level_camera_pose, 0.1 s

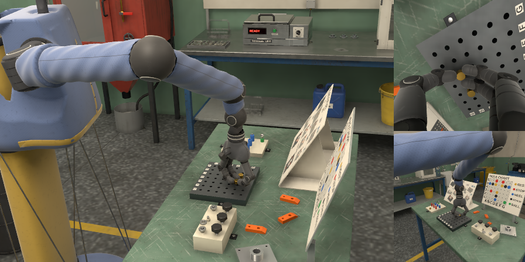R 93 911 1512, 0 100 0, -66 0 75, 8, tips 0 -17 158, 15 14 160, -15 14 160. Base. Camera 945, -3 42 91, 100 6 0
R523728628500600500434500575008t500500500i500500500m500500500 B500500500

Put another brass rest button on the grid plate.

R523729628500600500434500575000t500502499i500498499m500498499
